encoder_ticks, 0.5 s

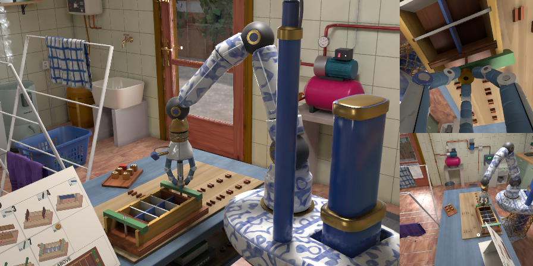R joints 10 19 43 125 -18 43 81, 371 167 110, -1 0 -100, 81 -59 -1, 20, tips 0 -19 145, 15 9 145, -15 8 145. Torso joints 507. Base. Camera -812 1000 785, 75 -58 -33, -62 -78 -2
2166,2260,2539,3475,1843,2533,2966,20,0,-19,145,15,9,145,-15,8,145,507,0,0,2048

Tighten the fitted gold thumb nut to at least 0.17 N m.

2069,2236,2426,3475,1910,2524,3474,6,0,-6,139,0,0,136,0,-2,136,507,0,0,2048
